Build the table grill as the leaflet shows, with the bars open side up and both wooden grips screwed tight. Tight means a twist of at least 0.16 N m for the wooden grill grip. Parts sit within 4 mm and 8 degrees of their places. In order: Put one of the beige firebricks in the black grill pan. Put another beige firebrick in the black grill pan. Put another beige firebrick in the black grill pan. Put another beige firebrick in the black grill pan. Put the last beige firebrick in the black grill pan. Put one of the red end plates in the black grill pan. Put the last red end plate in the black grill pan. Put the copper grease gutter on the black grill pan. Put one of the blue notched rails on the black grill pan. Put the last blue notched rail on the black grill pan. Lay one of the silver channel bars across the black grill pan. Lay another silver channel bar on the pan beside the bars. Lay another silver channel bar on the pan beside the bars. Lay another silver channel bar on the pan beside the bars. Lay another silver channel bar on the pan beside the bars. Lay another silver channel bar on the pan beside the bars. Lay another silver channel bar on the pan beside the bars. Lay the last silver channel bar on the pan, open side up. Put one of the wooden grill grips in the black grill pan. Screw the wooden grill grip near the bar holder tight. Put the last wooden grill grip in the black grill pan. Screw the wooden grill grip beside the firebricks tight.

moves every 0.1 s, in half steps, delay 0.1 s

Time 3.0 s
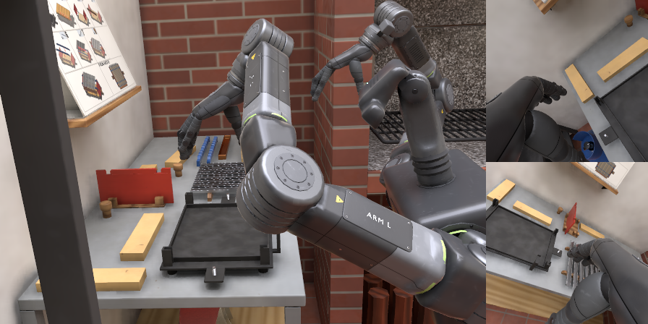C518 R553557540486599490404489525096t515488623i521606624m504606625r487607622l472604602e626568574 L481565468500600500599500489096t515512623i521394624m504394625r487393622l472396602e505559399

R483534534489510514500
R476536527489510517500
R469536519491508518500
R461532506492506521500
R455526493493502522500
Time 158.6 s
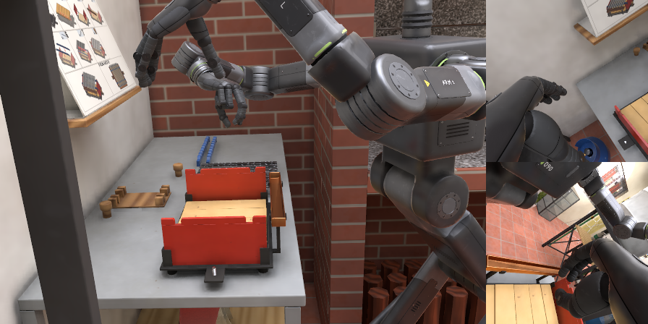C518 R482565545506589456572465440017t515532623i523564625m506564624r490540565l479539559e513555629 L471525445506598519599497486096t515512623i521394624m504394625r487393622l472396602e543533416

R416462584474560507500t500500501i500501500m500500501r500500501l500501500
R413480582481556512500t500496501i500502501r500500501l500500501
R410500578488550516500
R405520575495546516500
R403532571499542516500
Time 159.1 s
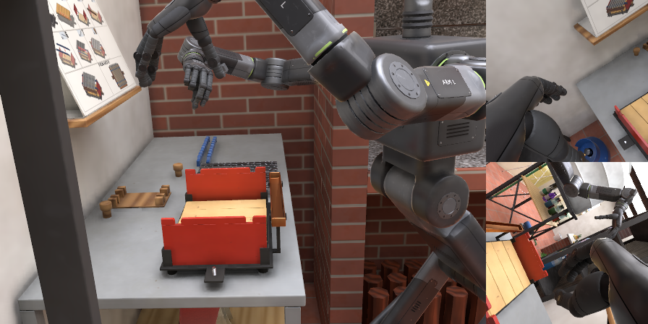C518 R461559564477580444544457421019t515530624i523565625m506564625r490540566l479539560e524553639 L471525445506598519599497486096t515512623i521394624m504394625r487393622l472396602e543533416

R409538566502538515500
R420534556503534514500e502502501
R440526543504526509500
R461514528503518507500
R484506511
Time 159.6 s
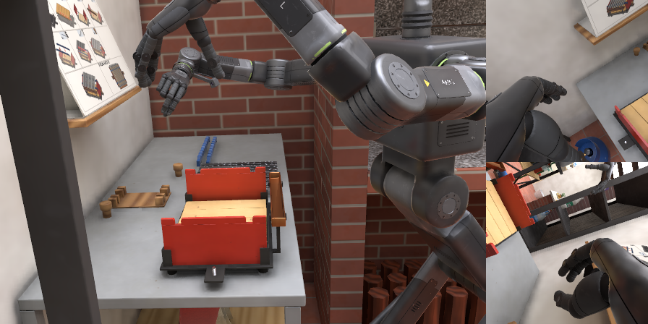C518 R438568580452576456521461410020t515529624i523565625m506564625r490540566l479539560e525554640 L470525445506598519599497486096t515512623i521394624m504394625r487393622l472396602e543533416

hold
hold
R504498498502500501500
hold
hold
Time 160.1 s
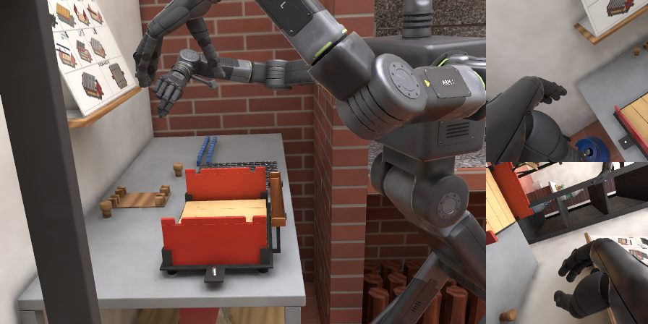C518 R436568581450576458520462409020t515529624i523565625m506564625r490540566l479539560e525554640 L471525445506598519599497486096t515512623i521394624m504394625r487393622l472396602e543533416

hold
hold
R505496496
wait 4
Re495520492
R502496497e492536486
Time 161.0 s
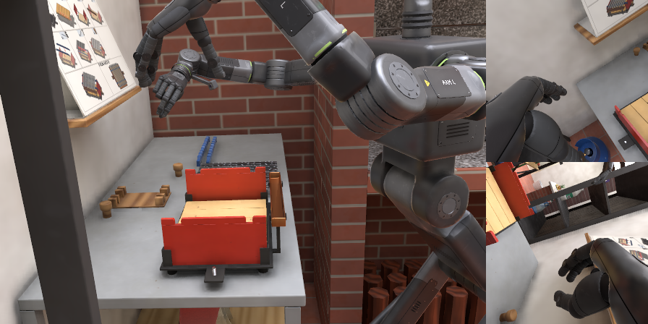C518 R436568581450576458520462409020t515529624i523565625m506564625r490540566l479539560e525555640 L471525445506598519599497486096t515512623i521394624m504394625r487393622l472396602e543533416

Re491548480
Re489548476
Re489550472
Re485550467
Re484552462
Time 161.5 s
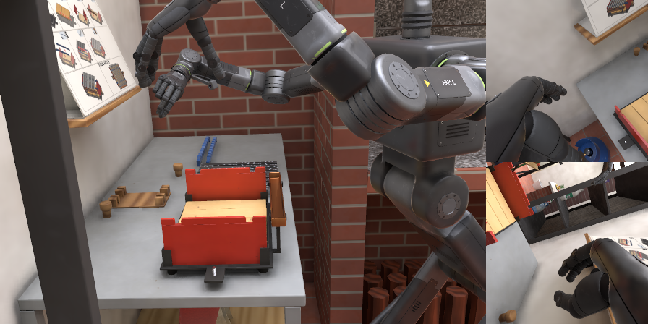C518 R436568581450575458520462410020t515529624i523565625m506564625r490540566l479539560e523564636 L471525445506598519599497486096t515512623i521394624m504394625r487393622l472396602e543533416

Re482550458
Re479548451
Re478546446
Re475540442
Re474536436
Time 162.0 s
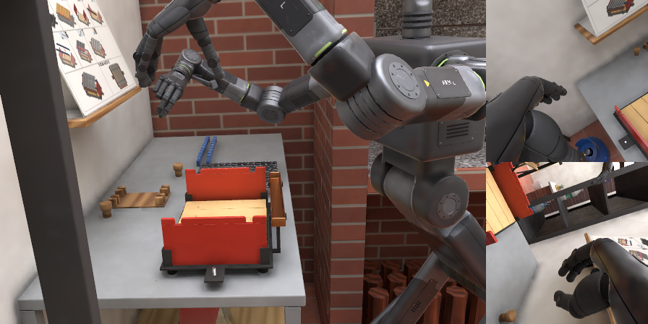C518 R436568581450575457520462410020t515529624i523565625m506564625r490540566l479539560e519576625 L471525444506598519599497486096t515512623i521394624m504394625r487393622l472396602e543533416

Re472530435
Re479518454
hold
hold
hold
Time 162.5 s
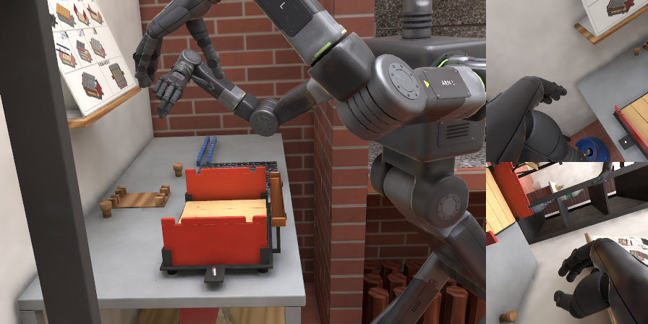C518 R436568581450576458520462410020t515529624i523565625m506564625r490540566l479539560e514583613 L470525444506598519599497486096t515512623i521394624m504394625r487393622l472396602e543533416

hold
hold
R505500515502508501500
R507506533504516500500
R513514562508528498500
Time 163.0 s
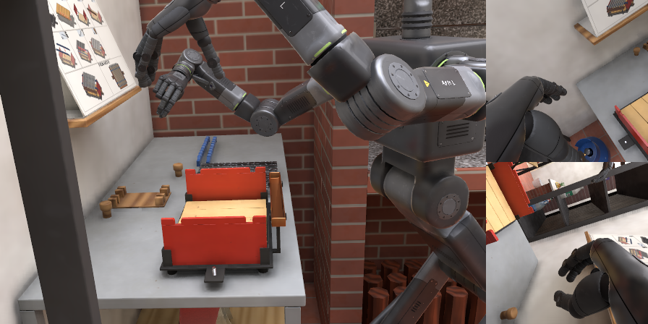C518 R436569584448576461515463408020t515529624i523565625m506564625r490540566l479539560e516584615 L470525444506598519599497486096t515512623i521394624m504394625r487393622l472396602e543533416

R518522584512540496500
R518530606515550495500
R519536616516554493500e563522542
R519540620517556492500e561520534
R520544619517554492500e556518528
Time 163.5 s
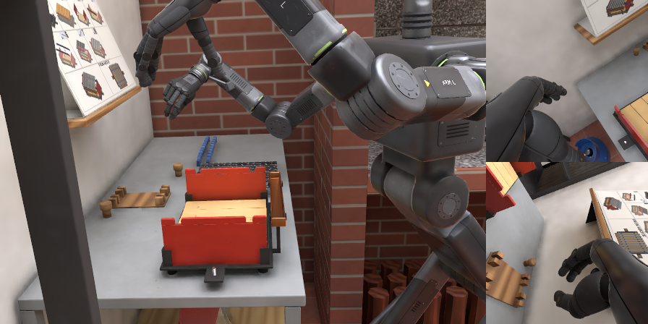C518 R440577611442581493475475407020t515529624i523565625m506564625r490540566l479539560e530589625 L471525445506598519599497486096t515512623i521394624m504394625r487393622l472396602e543533416

R519548620516556489500
R516548621515556488500
R516548621513556487500
R516550621511556486500
R514552620511556486500
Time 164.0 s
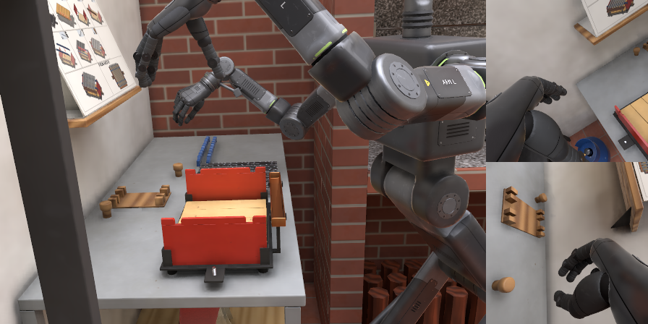C518 R444590643457586527433489427020t515529624i523565625m506564625r490540566l479539560e541591630 L471525445506598519599497486096t515512623i521394624m504394625r487393622l472396602e543533416

R512554619510554485500
R512556619508554484500e502494508
R512556619508554484500e491488506
R512556619506554483500
R512558619506554483500
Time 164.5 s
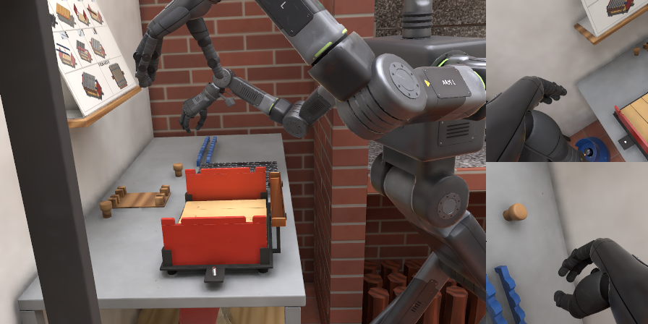C518 R447603671483587545408503460020t515529624i523565625m506564625r490540566l479539560e542590632 L471525445506598519599497486096t515512623i521394624m504394625r487393622l472396602e543533416

R512564616503552483500
R510564608502548485500
R507562590500540488500
R506554565501530491500
R505538536502516494500
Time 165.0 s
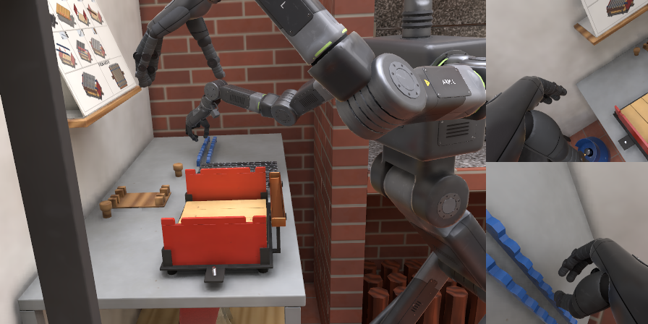C518 R451620699515587547401516501020t515529624i523565625m506564625r490540566l479539560e530578634 L471525445506598519599497486096t515512623i521394624m504394625r487393622l472396602e543533416

R503524514501508498500
R502510501
hold
hold
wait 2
R501504498
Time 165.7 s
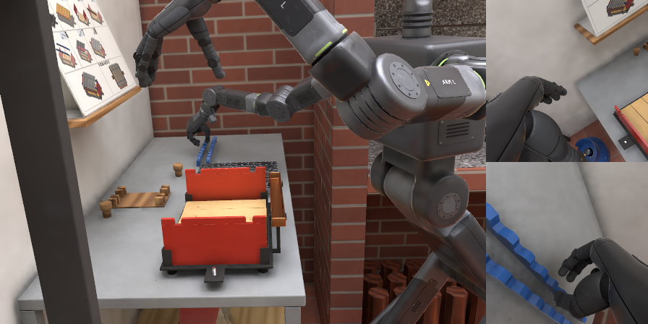C518 R451624701517587546402517505020t515529624i523565625m506564625r490540566l479539560e528576633 L471525445506598519599497486096t515512623i521394624m504394625r487393622l472396602e543533416

R499510497
R500522496
R500528496500498500500
R502526497
R501518498
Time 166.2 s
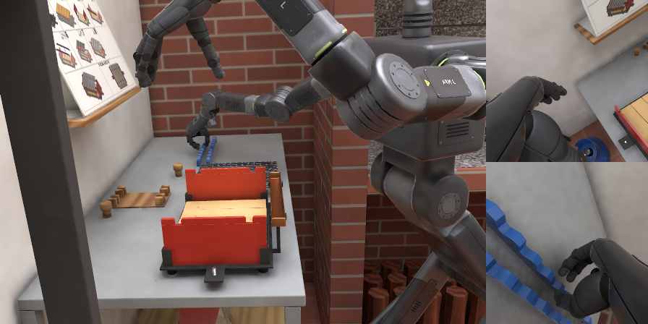C518 R451629701517587546402518504021t515529624i523565625m506564625r490540566l479539560e527577632 L471525445506598519599497486096t515512623i521394624m504394625r487393622l472396602e543533416

hold
R501500498
hold
hold
Ri500495500m500495500
hold
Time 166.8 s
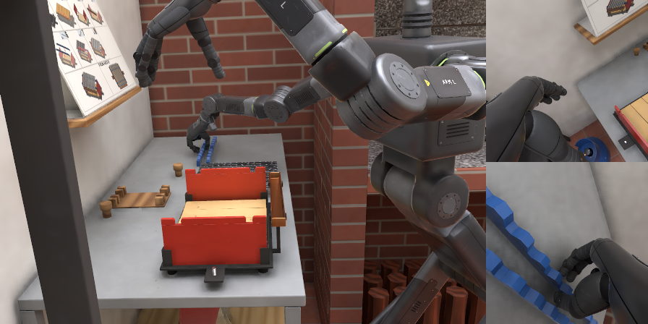C518 R450631701517587546402517504020t515528624i523564626m506563626r490540566l479539560e526576632 L471525445506598519599497486096t515512623i521394624m504394625r487393622l472396602e543533416

Ri500495500m500495500
Ri500495500m500495500
Ri500495500m500495500
Ri500494500m500495500
Ri500494500m500494500
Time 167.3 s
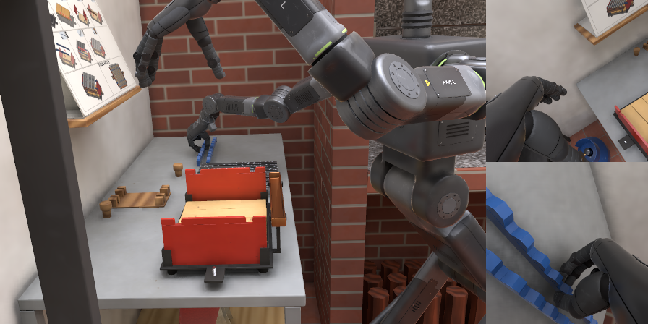C518 R450631701517587546402517504012t515528624i523555626m506555626r490540566l479539560e526576632 L471525445506598519599497486096t515512623i521394624m504394625r487393622l472396602e543533416

Rt500503499i500499499m500499499
Rt501510498i499497498m500498498r500500499l500500499
Rt501517496i498494497m500495497r500500497l501500497
Rt502519494i498492496m500493496
Rt502517495r500500497l501501497
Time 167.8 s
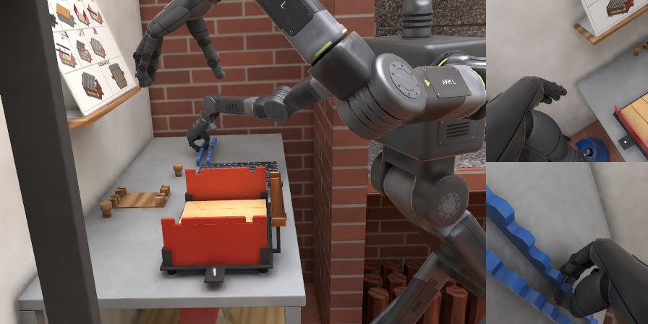C518 R450631701517587546402517504008t515531624i523554625m506553625r490540564l479539558e526576632 L471525445506598519599497486096t515512623i521394624m504394625r487393622l472396602e543533416

Rt502518494i498490496m499490495r500500497l501501497
Rt502517495
Rr500500497l500500498
Rm498491496l500500498
Rt502518494r500501497l500500498
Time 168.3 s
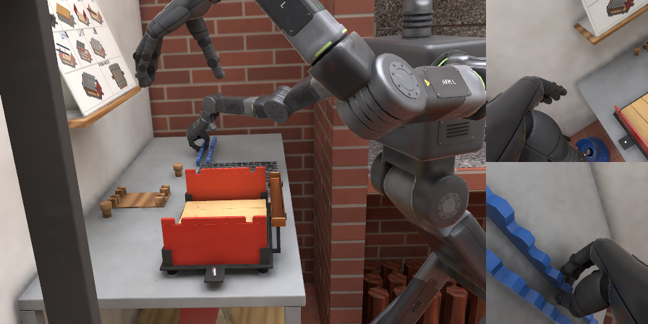C518 R450631701517587546402517504007t515531624i523554625m507553625r490540560l479540554e526576632 L471525445506598519599497486096t515512623i521394624m504394625r487393622l472396602e543533416

hold
Ri499491497r500501498l500501499
hold
hold
R504488498r499501499l500501499
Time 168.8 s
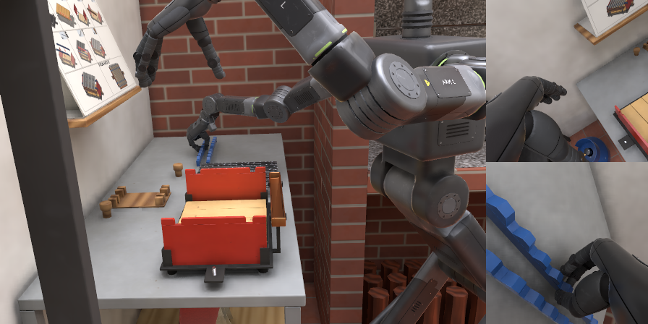C518 R450631701517587546402517504007t515531624i524553625m505553625r490541557l479541552e526576632 L471525445506598519599497486096t515512623i521394624m504394625r487393622l472396602e543533416

R503476492
R497454479500496500500
R488432462500494500500
R480408442500490500500
R476396426500488500500
